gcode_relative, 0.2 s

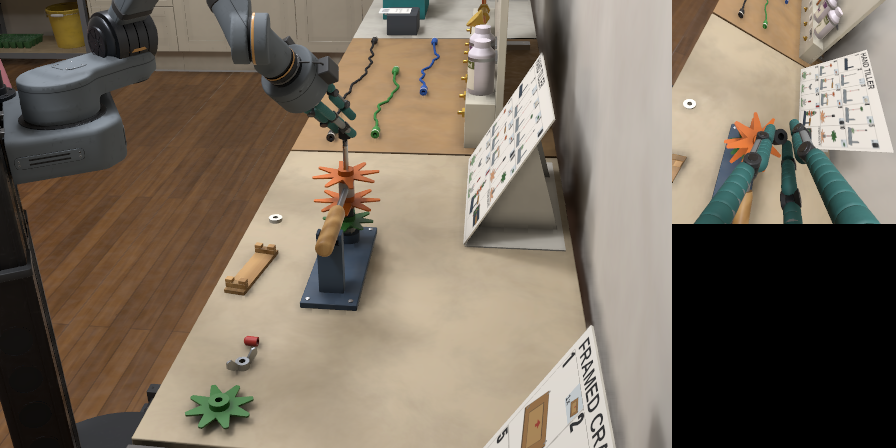R 539 -163 251, 63 34 -70, 61 33 72, 27. Base. Camera 43 -1511 792, 29 84 -46, 94 -35 -4

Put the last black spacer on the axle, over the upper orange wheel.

G91 G1 X1.5 Y1.0 Z-7.3 A-1.8 B3.7 C-0.1 S24.7
